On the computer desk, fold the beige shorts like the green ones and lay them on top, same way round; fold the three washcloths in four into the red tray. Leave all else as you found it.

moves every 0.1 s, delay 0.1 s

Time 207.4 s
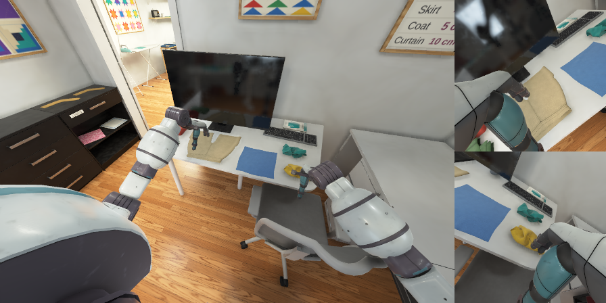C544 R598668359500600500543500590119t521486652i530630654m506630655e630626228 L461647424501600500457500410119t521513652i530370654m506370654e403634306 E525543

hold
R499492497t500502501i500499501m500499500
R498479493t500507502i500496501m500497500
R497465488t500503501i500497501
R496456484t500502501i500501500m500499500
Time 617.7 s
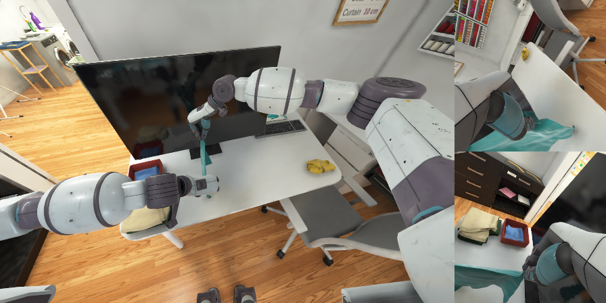C549 R470622374500600500400500506000t521552654i530563655m510559654e599556333 L478645322487588546404500473000t518448651i525432654m506435653e350587264 E495548

R487511501500489500500 L497484495490500497500
R487512500500489500500 L496484496490500497500
R487512500500489500500 L495485497490500497500
R486512500500489500500 L495485498491500497500
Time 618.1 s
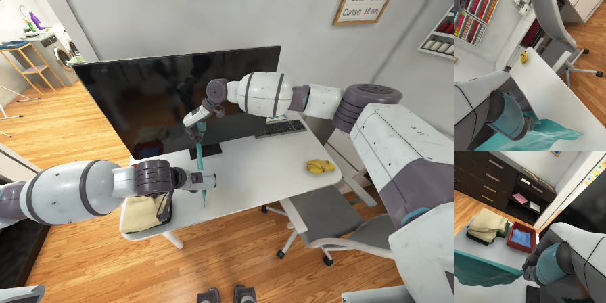C549 R464626374500600500400500491000t521552654i530563655m510559654e592561335 L477638319490594534404500473000t518448651i525432654m506435653e347580264 E495548

R488513501500489500500 L495486499491500498500
R488511500500490500500e481507504 L496487500492500498500
R491510500500492500500 L497489500493500498500
R493507500500494500500 L498491500494500498500
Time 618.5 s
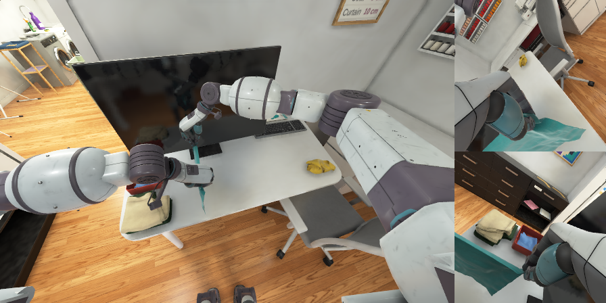C549 R460631374500600500403500477000t521552654i530563655m510559654e584565336 L475633319494597524404500473000t518448651i525432654m505435653e346575264 E495548

R497505500 L499495499
hold
R500499501501500500500
hold
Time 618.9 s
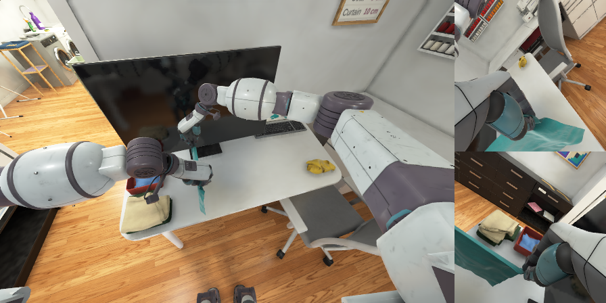C549 R459632374500600499403500474000t521552654i530563655m510559654e583566337 L475632319495598520404500473000t518448651i525432654m505435653e345574265 E495548

hold
hold
hold
hold
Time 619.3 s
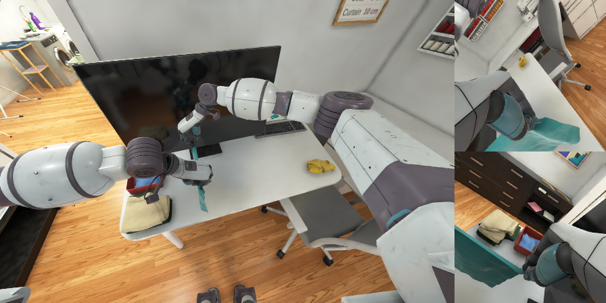C549 R459632374500600500403500474000t521552654i530563655m510559654e583566337 L475632319495598520404500473000t518448651i525432654m505435653e345573265 E495548

hold
hold
hold
hold
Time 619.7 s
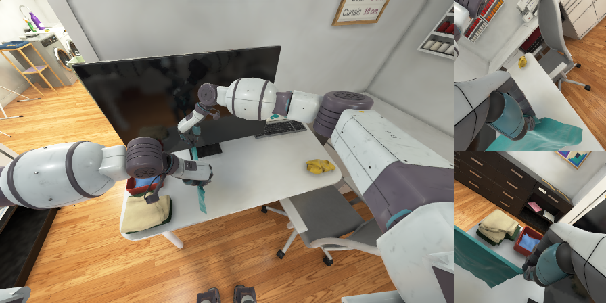C549 R459632374500600500403500474000t521552654i530563655m510559654e583566337 L475632319495598520404500473000t518448651i525432654m505435653e345574265 E495548

hold
hold
hold
hold
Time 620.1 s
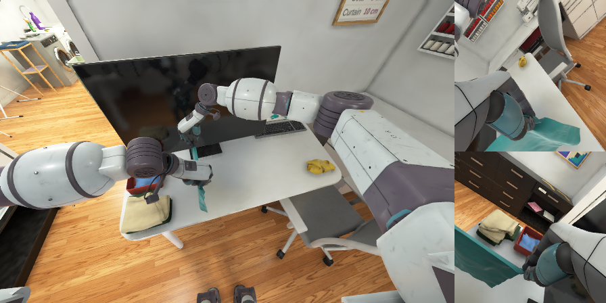C549 R459632374500600500403500474000t521552654i530563655m510559654e583566337 L475632319495598520404500473000t518448651i525432654m505435653e345573265 E495548

hold
hold
hold
hold
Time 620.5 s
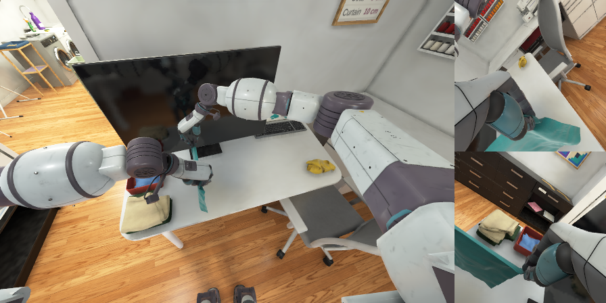C549 R459632374500600500403500474000t521552654i530563655m510559654e583566337 L475632319495598520404500473000t518448651i525432654m505435653e345573265 E495548

hold
hold
R498504500 L497505500
R496510500 L495511501
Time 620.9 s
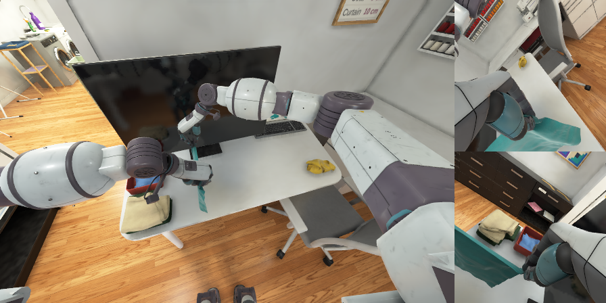C549 R459633375500600500403500474000t521552654i530563655m510559654e582566337 L475633319494598520404500473000t518448651i525432654m505435653e345574264 E495548

R495516499 L494516502
R497517500 L496518503
R501517501 L499519503
R505516502e502506498 L505517504
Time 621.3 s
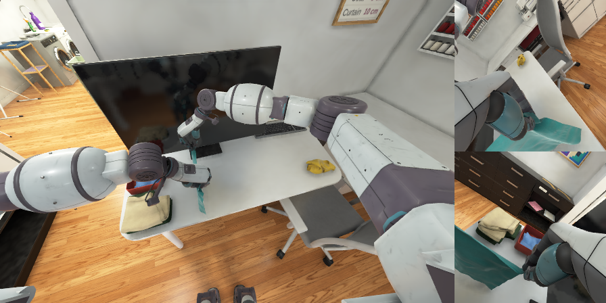C549 R458639374500600500403500474000t521552654i530563655m510559654e581570336 L473640320495598520404500473000t518448651i525432654m505435653e345576263 E495548

R513515503e508505497 L513514504
R520513505e513505495 L520513506
R522514506e514507494 L522513506
R520514506e512507495 L520514506
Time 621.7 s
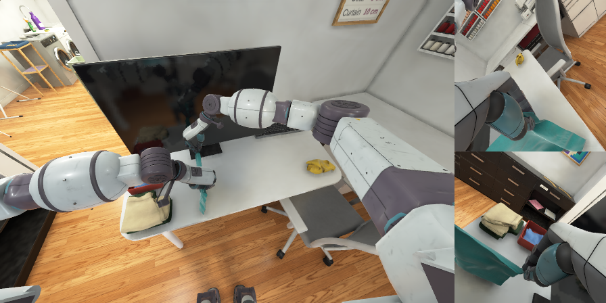C549 R464645376500600500403500474000t521552654i530563655m510559654e585572335 L480645322494598520404500473000t518448651i525432654m505435653e350582269 E495548

R518515505e510507495 L518515504
R517516504e510508495 L516516504
R516514504e509507495 L516515505
R517516505e508507495 L517516504
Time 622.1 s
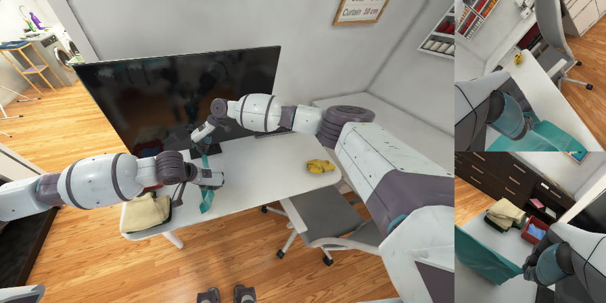C549 R471651378500600500403500474000t521552654i530563655m510559654e589576333 L487652324494598520404500473000t518448651i525432654m505435653e356588274 E495548

R518516505e508507495 L518515504
R517515505e508507495 L518515505
R517516504e508508496 L517516505
R516516505e508507496 L516516505e515512511
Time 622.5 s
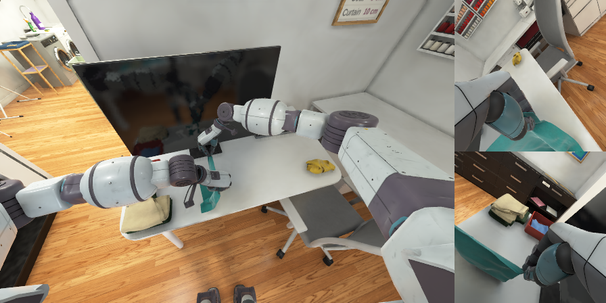C549 R478658380500600500403500474000t521552654i530563655m510559654e593579330 L494658326494598520404500473000t518448651i525432654m505435653e362594278 E495548

R517515505 L517515505
R517515505 L517515505
R517516504 L517516504
R517516504 L516516504
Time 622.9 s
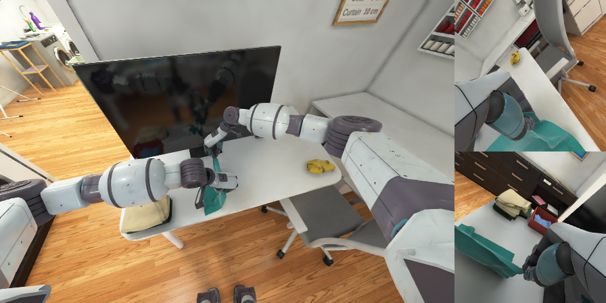C549 R485664382500600500403500474000t521552654i530563655m510559654e596582328 L501665328494598520404500473000t518448651i525432654m505435653e369599282 E495548

R517515505 L516515505
R517516505 L517516505
R516517505 L517516504
R516515505e504504496 L517515505
